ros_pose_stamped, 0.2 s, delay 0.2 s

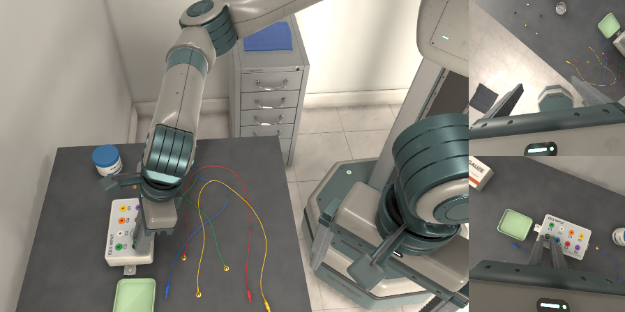R 789 -355 54, 28 -20 -94, -59 -81 -1, 16. L 720 35 268, 0 0 -100, 0 -100 0, 128. Camera 976 16 784, -50 -38 -78, -60 80 0
right_pose: {position: {x: 0.7892, y: -0.3554, z: 0.0536}, orientation: {x: 0.936, y: -0.306, z: 0.165, w: 0.051}}
right_gripper: {position: 0.0163}
left_pose: {position: {x: 0.7196, y: 0.0347, z: 0.2675}, orientation: {x: -1.000, y: 0.000, z: 0.001, w: 0.001}}
left_gripper: {position: 0.1280}

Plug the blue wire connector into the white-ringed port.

right_pose: {position: {x: 0.7898, y: -0.3554, z: 0.0697}, orientation: {x: 0.936, y: -0.306, z: 0.165, w: 0.051}}
left_pose: {position: {x: 0.7195, y: 0.0346, z: 0.2676}, orientation: {x: -1.000, y: 0.000, z: 0.000, w: 0.001}}
